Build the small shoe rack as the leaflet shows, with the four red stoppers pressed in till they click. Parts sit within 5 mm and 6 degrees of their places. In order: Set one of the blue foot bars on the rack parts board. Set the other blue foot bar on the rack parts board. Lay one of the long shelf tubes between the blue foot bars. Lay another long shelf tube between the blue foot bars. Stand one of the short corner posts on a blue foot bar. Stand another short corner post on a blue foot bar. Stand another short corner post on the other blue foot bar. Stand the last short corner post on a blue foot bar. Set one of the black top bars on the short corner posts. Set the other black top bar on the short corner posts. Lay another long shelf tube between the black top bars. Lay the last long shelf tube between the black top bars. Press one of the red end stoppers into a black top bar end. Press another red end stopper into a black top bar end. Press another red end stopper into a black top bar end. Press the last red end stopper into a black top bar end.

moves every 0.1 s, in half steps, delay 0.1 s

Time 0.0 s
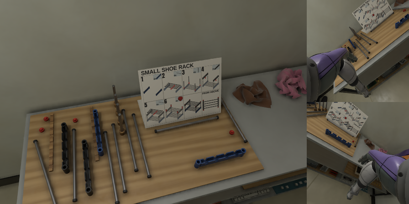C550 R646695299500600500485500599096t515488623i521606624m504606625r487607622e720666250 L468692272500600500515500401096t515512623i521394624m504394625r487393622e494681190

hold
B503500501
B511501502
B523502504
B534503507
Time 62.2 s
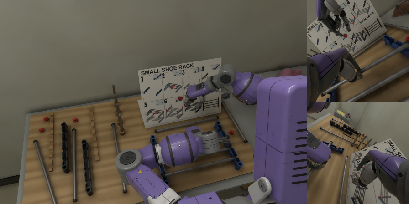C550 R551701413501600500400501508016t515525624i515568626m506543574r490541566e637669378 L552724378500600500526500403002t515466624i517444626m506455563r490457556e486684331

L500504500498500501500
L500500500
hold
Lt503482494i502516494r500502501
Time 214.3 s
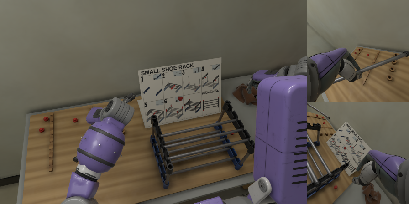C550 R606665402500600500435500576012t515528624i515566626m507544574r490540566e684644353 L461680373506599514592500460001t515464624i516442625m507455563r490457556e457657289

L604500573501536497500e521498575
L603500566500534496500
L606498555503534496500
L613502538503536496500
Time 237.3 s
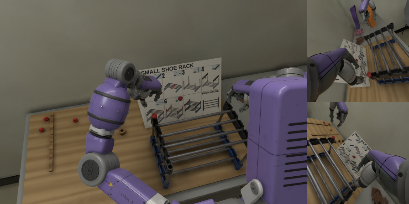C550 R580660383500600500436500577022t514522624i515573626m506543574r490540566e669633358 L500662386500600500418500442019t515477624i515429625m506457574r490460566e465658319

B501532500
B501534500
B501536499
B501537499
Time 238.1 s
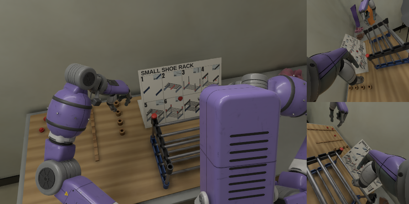C550 R552660376501600500436500577022t514522624i515573626m506543574r490540566e642633351 L472662380500600500418500443019t515477624i515429625m506457574r490460566e437658313

B501527500
B501523500
B501518500
B500512499
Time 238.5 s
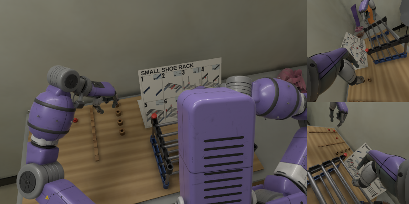C550 R541660373501600500436500577022t514522624i515573626m506543574r490540566e630633349 L461662378500600500418500443019t515477624i515429625m506457574r490460566e425658310

B500506500
hold
B500501500
hold
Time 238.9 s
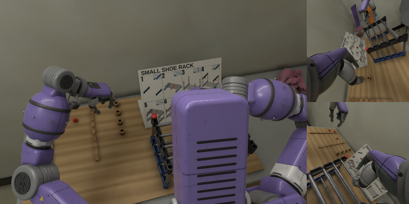C550 R539660373501600500436500577022t514522624i515573626m506543574r490540566e627633348 L459662377500600500418500443019t515477624i515429625m506457574r490460566e422658310

B500503500
B500504500
B500505500
B500506500
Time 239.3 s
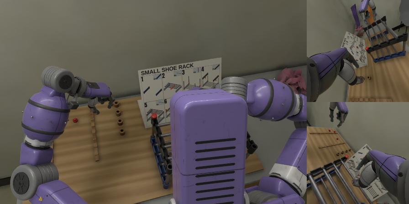C550 R538660372501600500436500577022t514522624i515573626m506543574r490540566e626633347 L458662377500600500418500443019t515477624i515429625m506457574r490460566e421658309

B501507500
B501508500
B500508500
B500508499
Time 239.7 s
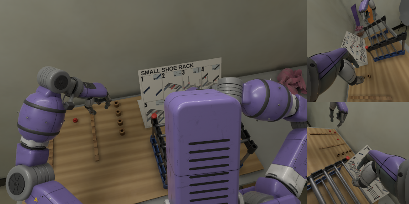C550 R535660372501600500436500577022t514522624i515573626m506543574r490540566e623633347 L455662376500600500418500443019t515477624i515429625m506457574r490460566e419658309

B500509499
B500510500
B500510500
B501510500
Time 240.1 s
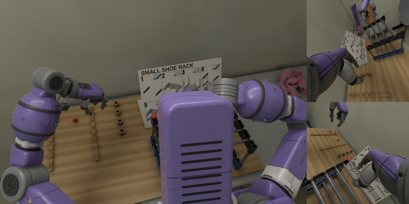C550 R531660371501600500436500577022t514522624i515573626m506543574r490540566e620633346 L452662375500600500418500443019t515477624i515429625m506457574r490460566e415658308

B501511500
B500511500
B500511500
B500511500
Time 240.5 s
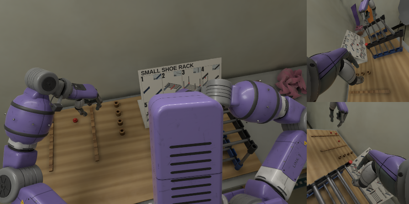C550 R527660370501600500436500577022t514522624i515573626m506543574r490540566e615633345 L447663375500600500418500443019t515477624i515429625m506457574r490460566e411658307

B500511499
B500511499
B501511500
B501510500
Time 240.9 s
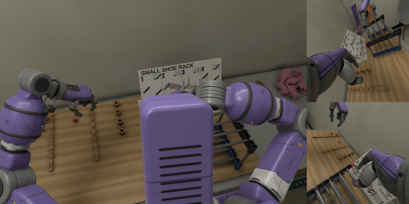C550 R523660369501600500436500577022t514522624i515573626m506543574r490540566e611633344 L443662373500600500418500443019t515477624i515429625m506457574r490460566e406658306

B500510500
B500510500
B500509500
B500508500
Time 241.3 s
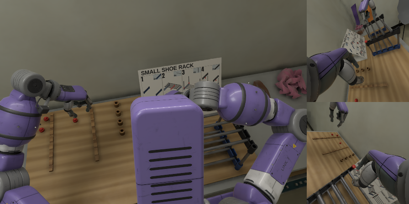C550 R518660368501600500436500577022t514522624i515573626m506543574r490540566e607633343 L439662372500600500418500443019t515477624i515429625m506457574r490460566e402658305

B500507500
B501507500
B501506499
B500506499
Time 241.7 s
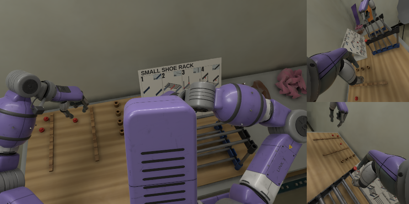C550 R515660367501600500436500577022t514522624i515573626m506543574r490540566e604633342 L436662372500600500418500443019t515477624i515429625m506457574r490460566e399658305

B500505500
B500504500
hold
B500501500
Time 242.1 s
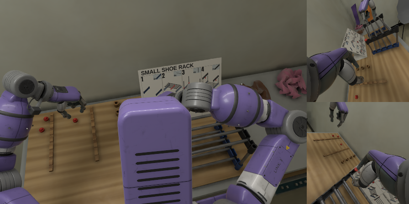C550 R514660367501600500437500577022t514522624i515573626m506543574r490540566e601633341 L434662371500600500418500443019t515477624i515429625m506457574r490460566e397658304

hold
hold
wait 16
B495500500
B489500500
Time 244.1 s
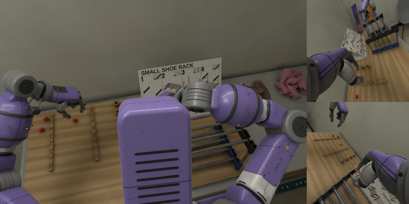C550 R513660367501600500436500577022t514522624i515573626m506543574r490540566e601633341 L434662371500600500418500443019t515477624i515429625m506457574r490460566e396658304

B488500500
B494501500
B499504500
B501509500
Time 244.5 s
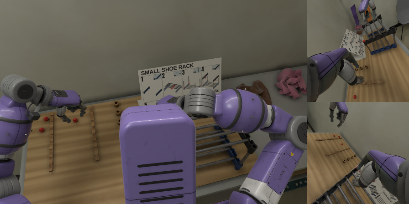C550 R515660362500600500436500577022t514522624i515573626m506543574r490540566e602633338 L435662367499600500418500443019t515477624i515429625m506457574r490460566e397658301

B501515500
B501521501
B500526501
B500529501
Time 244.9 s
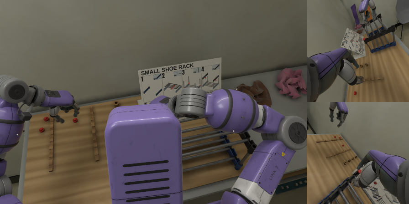C550 R508660361500600500436500577022t514522624i515573626m506543574r490540566e596633337 L428662366499600500418499443019t515477624i515429625m506457574r490460566e392658299

B500532500
B501535500
B501536500
B500537501
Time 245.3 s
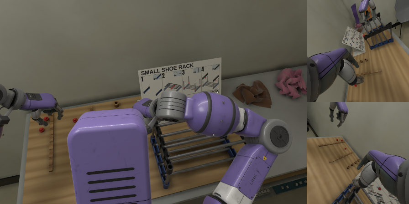C550 R494660358500600500436500577022t514522624i515573626m506543574r490540566e583633333 L414662363500600500418500443019t515477624i515429625m506457574r490460566e378658296

B500537501
B500535501
B501533501
B501531501
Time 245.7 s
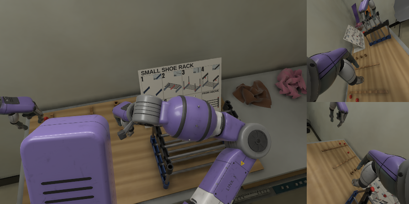C550 R478660354501600500436500577022t514522624i515573626m506543574r490540566e568633330 L399662359500600500418500443019t515477624i515429625m506457574r490460566e363658292

B500527500
B500522500
B500518500
B500512500
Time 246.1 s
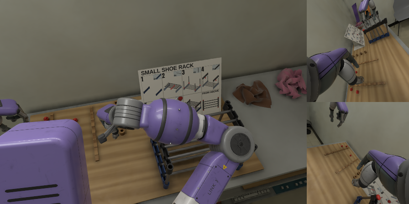C550 R467660352501600500436500577022t514522624i515573626m506543574r490540566e557633327 L388662356500600500418500443019t515477624i515429625m506457574r490460566e352658289

B500506500
hold
hold
hold
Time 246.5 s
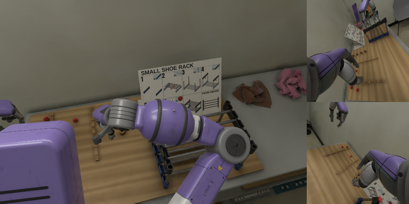C550 R465660351501600500436500577022t514522624i515573626m506543574r490540566e553633326 L386662355500600500418500443019t515477624i515429625m506457574r490460566e349658288

hold
hold
L498512508500496500500t500502500i500499500
L493526520500490500500
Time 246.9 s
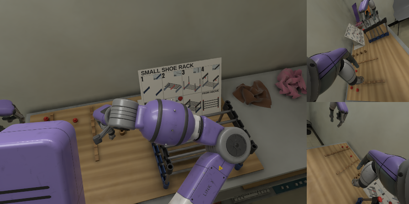C550 R465660351501600500436500577022t514522624i515573626m506543574r490540566e553633326 L386663356500600500418500442019t515477624i515429625m506457574r490460566e349658288

L485550536500480500500
L481570552500472500500
L476588564500466500500
L473596570502462499500
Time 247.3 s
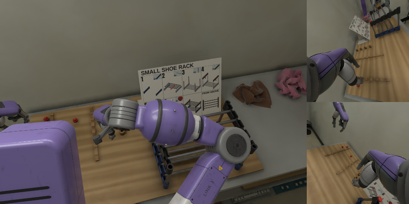C550 R465660351501600500436500577022t514522624i515573626m506543574r490540566e553633326 L383674364500600499428499430021t515479624i515428625m506457574r490460566e349662288

L473602575503460501500
L472600573501462502500
L472600573501460502500
L473604575503460501500e527528524
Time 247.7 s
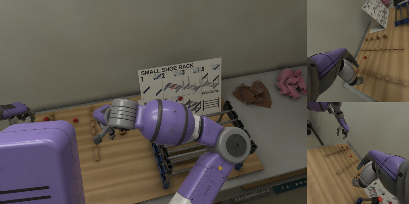C550 R465660351501600500436500577022t514522624i515573626m506543574r490540566e553633326 L376696380500600499451499413021t515479624i515428625m506457574r490460566e352670291

L473598572503462501500
L474598569503462501500
L478590560503466501500
L484578545501474502500
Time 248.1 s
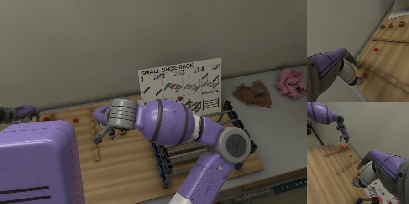C550 R465660351501600500436500577022t514522624i515573626m506543574r490540566e553633326 L371716394501600499477499403021t515479624i515428625m506457574r490460566e360676297

L490554528501484502500
L496532514
L498514505503498501500
hold
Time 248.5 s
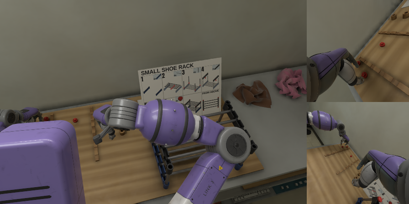C550 R465660351501600500436500577022t514522624i515573626m506543574r490540566e553633326 L369727399500600499487499401021t515479624i515428625m506457574r490460566e367679302

L498500501
hold
hold
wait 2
L502508499
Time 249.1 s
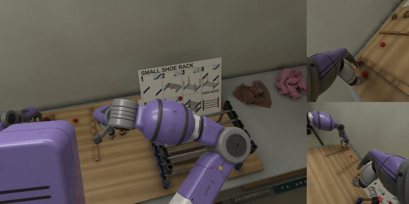C550 R465660351501600500436500577022t514522624i515573626m506543574r490540566e553633326 L369727400500600500487500401021t515479624i515428625m506457574r490460566e367679302

L502516499
L500528500
L501534502
L501536502
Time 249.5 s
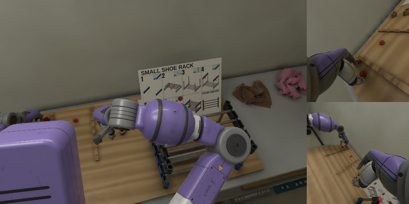C550 R465660351501600500436500577022t514522624i515573626m506543574r490540566e553633326 L369731400500600500487500401021t515479624i515428625m506457574r490460566e368681302

L500530500
L500522500
L500512500
L500506500
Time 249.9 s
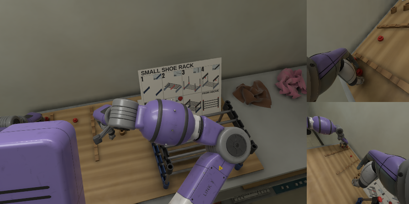C550 R465660351501600500436500577022t514522624i515573626m506543574r490540566e553633326 L369737400500600500487500401021t515479624i515428625m506457574r490460566e370683302

hold
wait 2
Lt500495500i500504500
hold
Lt500495500i500504500
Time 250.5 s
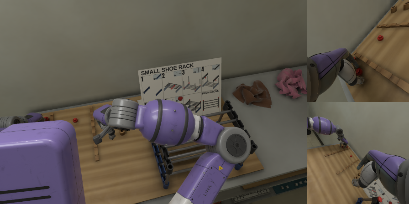C550 R465660351501600500436500577022t514522624i515573626m506543574r490540566e553633326 L369737400500600500487500401020t515478624i515429625m506457574r490460566e370683303

Lt500496500i500504500
Lt500496500i500504500
Lt500496500i500504500
Lt500496500i500504500
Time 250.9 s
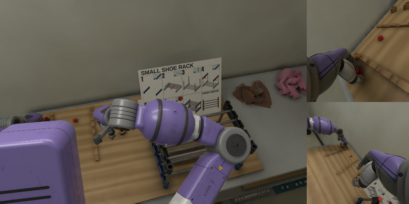C550 R465660351501600500436500577022t514522624i515573626m506543574r490540566e553633326 L369737400500600500487500401011t515472624i516434625m506457574r490460566e370683302

Lt500499500i500502500
Lt500495498i500506498m500500499r500500499
Lt500491497i501510497m500500497r500500497
R501498502499502503500 L500496500t500489497i501510497
R500494504498504508500 L500490500t501489497i502510497m500500497r500500497
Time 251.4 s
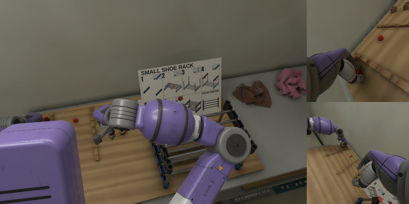C550 R465660351501600500436500577022t514522624i515573626m506543574r490540566e553633326 L369737400500600500487500401009t515470624i515436625m506457573r490460565e370683302

R499486510495506516500 L503476496501496497500m500500497r500500497
R500478516492510527500 L510462490502492492500m500500497
R500472521488514536500 L520450478502484483500m500500497r500500497
R498466526484518545500 L533444465505472472500e448504451
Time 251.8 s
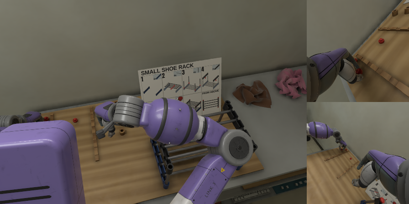C550 R465657353489599497440496580022t514522624i515573626m506543574r490540566e556635325 L370733399502600501490501401008t515470624i516436625m506456569r490460561e367683301

R498464529481518547500 L544442455505464463500m500500497r500499497
R498464529479518548500 L551442447501460456500
R498466529479518548500 L554440445498460451500m500500497r500499498
R498466529478516547500 L554442445495460450500
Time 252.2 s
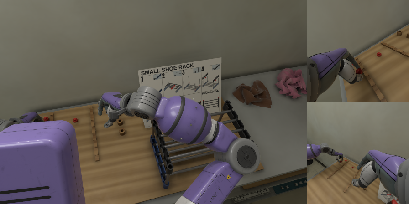C550 R463650358456589487453490588022t514522624i515573626m506543574r490540566e562641321 L379720390526596507514504401008t515470624i516436625m506456566r490459557e357685289

R497468527475514546500e514516488 L555444447492462452500
R495468528473514547500e516516487 L555444447489462451500m500499499r500498499
R497470527474514544500e512512489 L557442446485464449500
R496474525477510540500 L559442445483466448500
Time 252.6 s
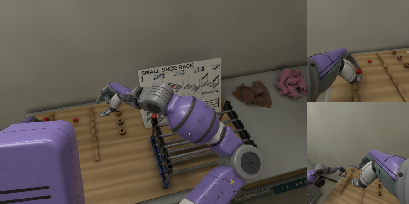C550 R461643363431570480465492593022t514522624i515573626m506543574r490540566e565644319 L390709381550585514538493408008t515470624i516436625m507456564r490458556e352687281

R495478519481508531500 L559444445482470446500
R498486513487506521500 L557446446479472445500
R498492505492502511500 L557444450474476446500
L557440459474480446500e502500503
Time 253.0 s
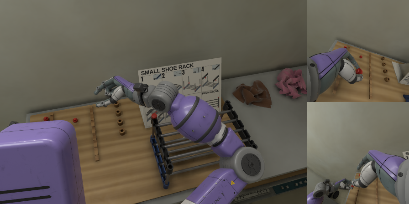C550 R460636368413544477474499596022t514522624i515573626m506543574r490540566e566647318 L405695368577560522552461424009t515470624i516436625m507455563r490457556e350689276

L560436472473482447500
L558432486473484447500
L561428498472488445500
L558428506470492446500
